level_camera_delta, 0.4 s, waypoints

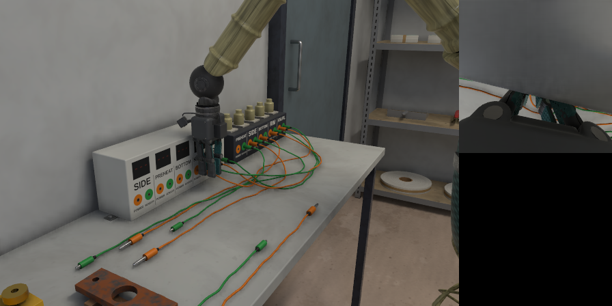R -55 374 989, 1 100 0, 54 -1 84, 13. Camera 433, 0 32 95, 100 1 0

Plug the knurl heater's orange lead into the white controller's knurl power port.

R489500507501500501488
